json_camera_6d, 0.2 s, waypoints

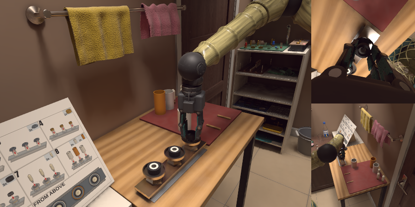R 126 96 715, 6 91 41, 92 10 -38, 37. Camera 1315, -6 -91 -41
{"arm": {"position": [0.126, 0.096, 0.715], "rotation": [0.385, -0.402, 0.831, 0.921, 0.104, -0.376], "gripper": 0.037}}

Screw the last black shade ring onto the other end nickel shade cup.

{"arm": {"position": [0.126, 0.101, 0.717], "rotation": [0.385, -0.402, 0.831, 0.921, 0.104, -0.376], "gripper": 0.026}}
